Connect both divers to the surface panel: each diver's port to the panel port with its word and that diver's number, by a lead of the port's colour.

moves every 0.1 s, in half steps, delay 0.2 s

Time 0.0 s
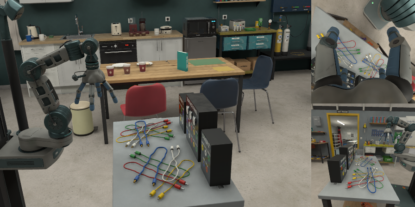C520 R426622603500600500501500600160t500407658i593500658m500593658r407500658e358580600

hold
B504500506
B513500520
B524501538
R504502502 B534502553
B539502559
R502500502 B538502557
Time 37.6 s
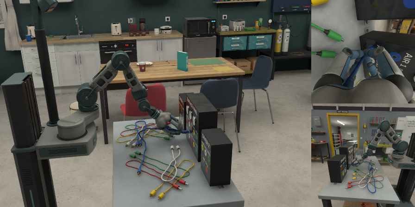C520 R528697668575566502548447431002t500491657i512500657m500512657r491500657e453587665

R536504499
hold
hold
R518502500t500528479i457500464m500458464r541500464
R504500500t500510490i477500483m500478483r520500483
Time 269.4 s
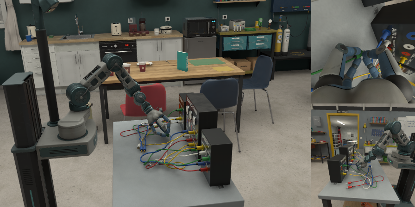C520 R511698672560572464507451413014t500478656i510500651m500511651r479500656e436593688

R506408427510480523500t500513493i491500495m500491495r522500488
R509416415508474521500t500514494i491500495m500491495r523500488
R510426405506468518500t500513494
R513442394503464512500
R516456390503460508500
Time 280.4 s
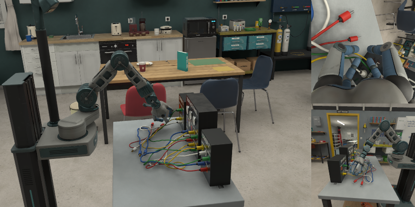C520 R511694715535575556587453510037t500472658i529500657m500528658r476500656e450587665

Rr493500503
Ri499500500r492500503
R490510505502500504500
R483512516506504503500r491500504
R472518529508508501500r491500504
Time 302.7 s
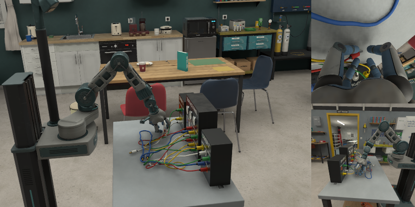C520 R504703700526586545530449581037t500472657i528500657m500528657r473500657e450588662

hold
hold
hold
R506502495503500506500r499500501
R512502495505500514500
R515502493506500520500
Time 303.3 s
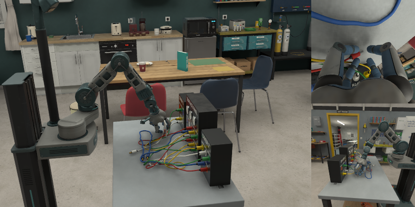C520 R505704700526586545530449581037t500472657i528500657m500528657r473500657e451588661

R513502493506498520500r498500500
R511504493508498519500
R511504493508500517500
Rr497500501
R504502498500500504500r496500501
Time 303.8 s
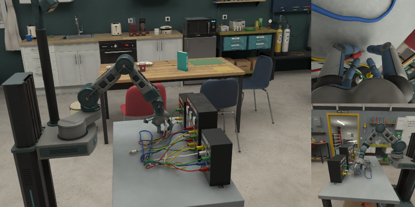C520 R507704699514586548536450579037t500472657i528500657m500528657r473500657e459591657

hold
hold
Rr496500502
Rr496500502
hold
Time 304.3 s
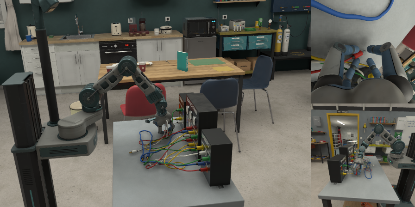C520 R508705698508586550539451578037t500472657i528500657m500528657r473500657e461593656

R500500498502500502500r496500501
R504502496511494509500
R507504493517490515500
R507506493513494515500
R502504498505500512500t500505500i494500500m500495500r505500500
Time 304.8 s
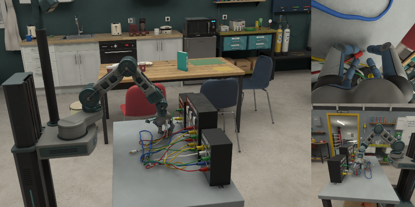C520 R508704698507585551539450577037t500472657i528500657m500528657r472500658e463594654

R500504498t500510501i488500500m500489500r512500500
R503506494t500510501i488500500m500489500
R503506494500500502500t500502499i495500498m500496499r504500499
R502506496t500511495i487500494m500487494r516500493
Rt500517492i480500489m500480490r526500487
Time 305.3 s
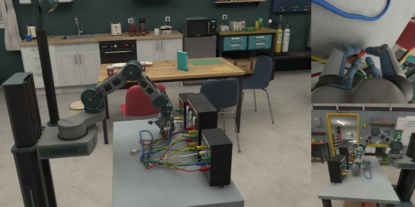C520 R509705697498582557541448575024t500478659i519500658m500521657r478500659e468598650

R500506498t500519492i479500489m500479489r527500486
hold
hold
hold
hold
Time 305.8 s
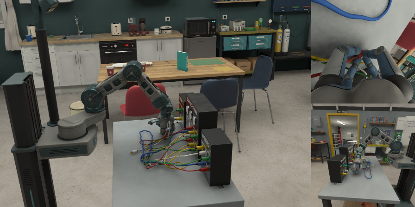C520 R509706696498582557541448575012t500479658i508500653m500510653r479500658e469598650

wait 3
Rt500515493i490500494m500490494r523500488
R500502500t500507496i501500499m500500499r512500493
R500502502t500497499i515500503m500513503r498500498
R498502502t500493499i519500504m500517504r493500499
R499502506t500493500r492500500
R497502508t500498500i500500502m500500502r498500500
R499504506500500502500t500497501i491500501m500491501r498500501
R499506506500500504500t500503499i493500497m500493497r507500497
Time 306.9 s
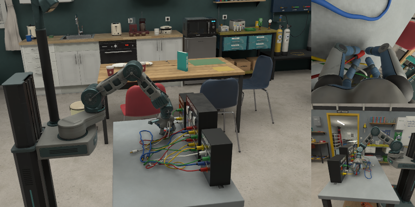C520 R509705697498582557541448575030t500475656i524500657m500524657r476500657e468598650

R500506502t500509496i487500492m500486492r516500493
R500506502500500502500t500515494i482500488m500482488r523500489
Rt500513495i485500492m500485492r520500491
R502504502i491500495m500491495
Rm500493496
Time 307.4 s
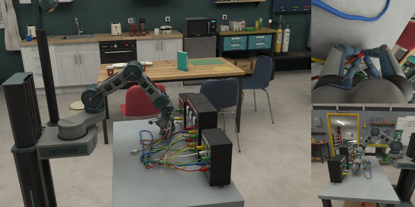C520 R509706697497582557543449575015t500477655i511500651m500511652r480500655e469599651

hold
R500504502
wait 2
R495494508500500502500t500515493i488500493m500489493r523500487
R487482517500498504500t500516492m500488492
R478466528498498504500i487500492r523500486
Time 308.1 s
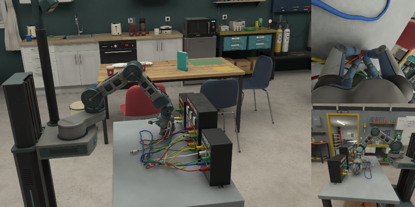C520 R509706697497582557543450575013t500477656i510500651m500510651r481500656e469599651

R471452535496502504500m500488492
R468442541489518509500
R468438543483536512500
R472440541481550514500
R479448536481562516500
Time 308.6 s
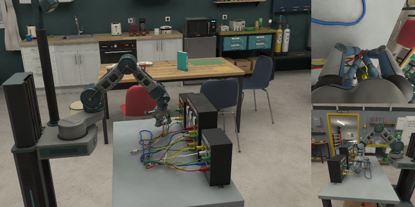C520 R503695705497585553552457573013t500477656i509500651m500509651r481500655e461590657

R489458529483568514500
R492464527487570511500
R494468523491572507500
R500470520494574503500
R504474520498574498500
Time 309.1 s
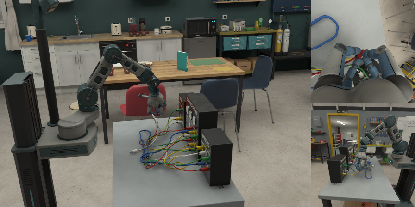C520 R499683713512592537590474536013t500477656i509500651m500509651r481500655e441579668

R506478520500572496500e443498535
R512480519503572490500
R518482519509570483500
R530486517512566475500
R540492519515560467500
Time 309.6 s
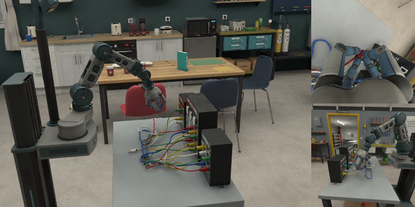C520 R501677718536591521591470473013t500477656i509500651m500509651r481500655e426576676

R548498520512544459500
R554502515508526455500
R551506510505512461500
R541508508502504472500
R531506505501500484500
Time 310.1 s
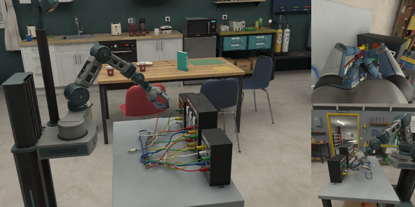C520 R512675721566574511562453437013t500477656i509500651m500509651r481500655e421581687

R522502504499500492500
R516500501
R510502501
R506500499
hold
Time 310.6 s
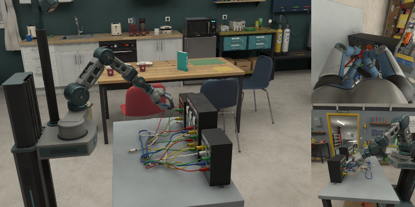C520 R520675723576564510554445436013t500477656i509500651m500509651r481500655e424586691

hold
hold
R512502501501510508500t500524487i478500484m500478484r534500477
R522504502499520514500t500527484i474500479m500474479r537500472
R522504502499516510500i474500479m500474479r538500472
R514502501t500527484
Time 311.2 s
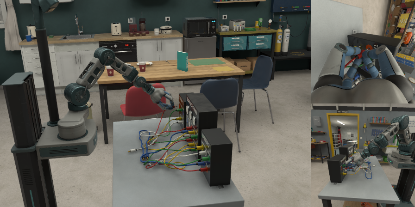C520 R522676723575566508554447435013t500477656i509500651m500509651r482500655e426587691

R510498501500500502500t500525486i476500482m500477482r535500475
R510498501t500520490i483500489m500483489r528500482
R512498501500500504500i484500490m500485490r526500484
R510498501499500506500
R506498501t500520490i484500489r527500483
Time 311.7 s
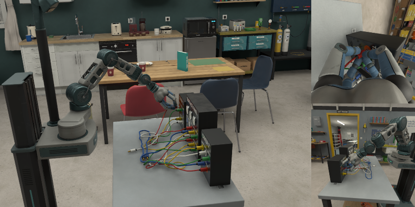C520 R526676723572570503552449431012t500477656i509500651m500509650r482500655e429589693

Rt500522488i480500485m500480486r531500479
Rt500525486i477500482m500477482r534500475
Rt500528484i473500479m500474479r537500472
Rt500529483i472500477m500473477r539500470
R512500501500498502500t500530482i471500476m500472476r540500468
R522500500500496502500
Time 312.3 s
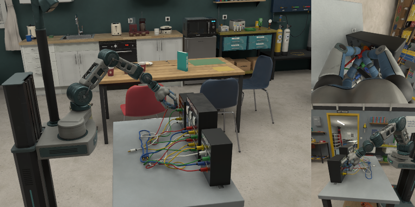C520 R527676723570572502553450432012t500477656i509500651m500508651r482500655e430589693

R522502502502502496500m500472476
R518504504503506492500t500523487i477500483m500478483r532500478
R508502503502504496500t500508496i492500495m500492495r512500494
R504500502500500502500t500499500i501500500m500501500r499500500
Rt500497500i503500500m500503500r497500500
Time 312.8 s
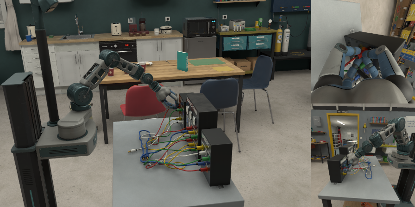C520 R528676724571571502552450431012t500477656i509500651m500508650r482500655e432590693

hold
R502498500i501500499
R498494498500498500500
R494484499500498498500
R490478499500498496500t500496501i507500506m500507506r497500501
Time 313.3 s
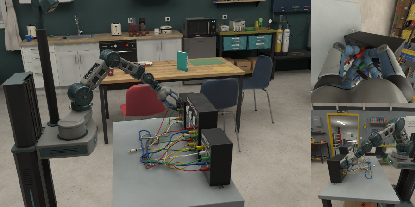C520 R529676724570572502553450431019t500474656i513500651m500512651r477500656e432590693

R476480498501494494500t500496502
R462490497501490490500
R457504496501488488500t500498501i500500502m500500502r498500501
R459520496501490490500i497500501m500498501
R475532494501494494500m500497501
